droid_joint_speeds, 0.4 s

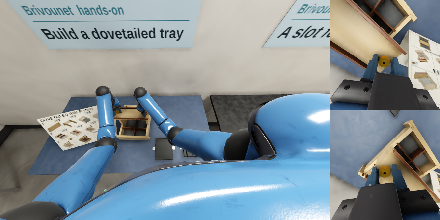R joints -23 27 82 0 -108 166, 549 -16 206, 0 0 -100, -60 80 0, 34. L joints -3 33 72 0 -105 -166, 621 189 207, -1 0 -100, -20 98 0, 34. Torso joints 829. Base. Camera 97 -21 921, 51 -17 -84, -31 -95 0

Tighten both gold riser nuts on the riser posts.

[0.00, 0.00, -0.01, 0.00, 0.00, -2.12, 0.63, 0.01, -0.01, 0.02, 0.01, 0.01, 2.12, 0.64, 0.000, 0.000, 0.000, 0.000]
